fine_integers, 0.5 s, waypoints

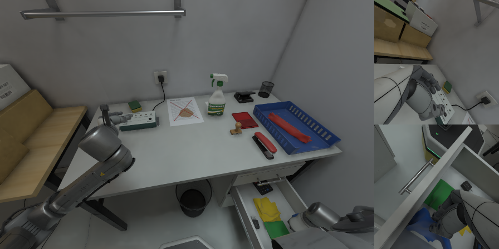R 162 -641 398, -1 -60 -80, 1 80 -60, 0, tips 16 36 135, 25 51 135, 6 54 136, -11 52 131. L 628 153 927, 78 -51 -36, -46 -86 21, 34, tips 14 -25 134, 25 -75 135, 6 -76 135, -11 -77 131. Base. Head -11 43. Camera 134 -18 1296, 72 -14 -68, -20 -98 0
16162,-64141,39785,-234,-29738,9874,48,1603,3587,13521,2470,5079,13456,591,5432,13576,-1102,5179,13092,62758,15303,92726,22489,-3982,14337,3400,1443,-2531,13395,2501,-7526,13499,644,-7575,13509,-1133,-7658,13112,0,0,0,-1999,7493

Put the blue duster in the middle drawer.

16224,-61732,37979,-266,-29899,9630,0,1767,5277,13039,2318,4584,13298,574,5005,13378,-1103,5167,13090,62765,15293,92718,22475,-3970,14334,3434,1378,-2460,13378,2504,-7529,13497,642,-7579,13505,-1131,-7661,13109,11,-1,7,-2005,7491
